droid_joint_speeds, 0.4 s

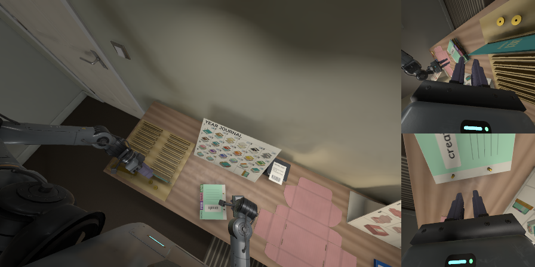R joints -27 3 -19 107 19 -80 61, 244 -156 99, -2 4 -100, 88 47 0, 24. L joints 13 84 -72 112 -32 21 71, 168 296 213, -14 -71 -69, 49 56 -67, 20. Torso joints 754. Base. Head 29 68. Camera 210 27 982, 33 18 -93, 48 -88 0

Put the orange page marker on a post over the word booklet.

[0.00, 0.00, 0.00, 0.00, 0.00, 0.00, 0.00, 0.75, 0.16, 0.31, 0.14, -0.03, -0.63, -0.36, -0.91, 0.79, 0.000, 0.000, 0.000, 0.000, 0.00, 0.00]
